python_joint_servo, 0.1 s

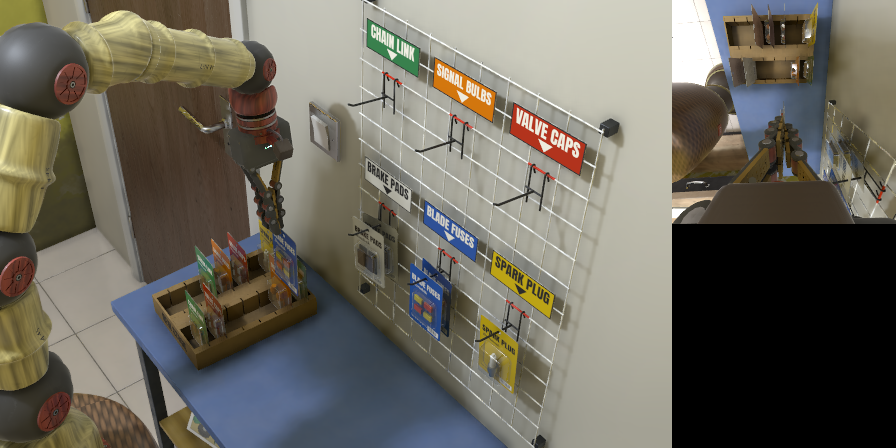R joints -35 3 23 94 -10 63 -63, 474 261 305, 4 -16 -99, 98 21 0, 0. Torso joints 238. Base. Camera 133 -851 1249, 29 71 -64, 92 -39 -1
arm.servo_j([-0.612, 0.055, 0.400, 1.647, -0.169, 1.104, -1.093])
arm.gripper.move(0.000)
torso.move(0.238)
base.move(0.000, 0.000, 0.000)

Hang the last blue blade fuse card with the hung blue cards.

arm.servo_j([-0.519, 0.014, 0.403, 1.686, -0.188, 1.088, -1.185])
